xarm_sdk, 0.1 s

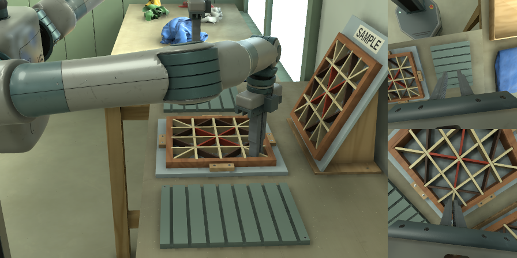R 661 -48 20, 0 0 -100, 71 71 0, 5. L 529 371 156, 0 0 -100, 0 100 0, 30. Camera 455 -1127 602, 4 90 -43, 100 -4 0
right.set_servo_cartesian([661.2, -48.5, 20.1, 179.9, 0.0, 135.0])
right.set_gripper_position(32)
left.set_servo_cartesian([529.4, 371.4, 155.6, -179.9, 0.1, 180.0])
left.set_gripper_position(200)

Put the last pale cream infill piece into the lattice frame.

right.set_servo_cartesian([660.4, -48.9, 8.9, 180.1, -0.1, 135.0])
right.set_gripper_position(0)
left.set_servo_cartesian([530.1, 371.6, 155.4, -179.9, 0.1, 180.0])
